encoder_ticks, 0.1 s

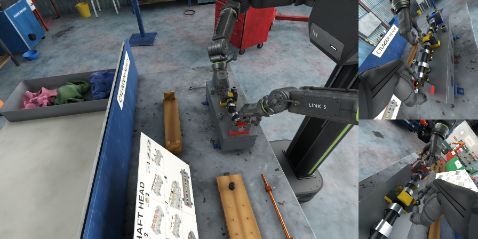R joints 87 26 -109 88 112 -39 -42, 500 2 182, 0 -1 -100, 1 100 -1, 11, tips 14 23 90, 14 56 92, 5 37 61, -8 34 54, -18 33 47. L joints 97 62 -125 121 61 -30 26, 445 179 180, -2 1 -100, -69 73 2, 11, tips 15 -23 91, 14 -56 91, 5 -36 62, -8 -33 54, -18 -34 48. Torso joints 850. Base. Camera 710 674 773, 0 -68 -73, -99 9 -9
3035,2345,806,3047,3328,1609,1569,11,14,23,90,14,56,92,5,37,61,-8,34,54,-18,33,47,3149,2750,631,3423,2738,1707,2348,11,15,-23,91,14,-56,91,5,-36,62,-8,-33,54,-18,-34,48,850,0,0,2048

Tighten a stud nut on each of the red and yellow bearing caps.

2960,2257,921,2845,3446,1303,1116,5,15,27,90,15,51,91,5,37,62,-8,34,55,-18,33,50,2964,2750,821,3509,2414,1407,2879,4,15,-28,91,15,-51,91,5,-36,62,-8,-33,55,-17,-33,50,852,0,0,2048
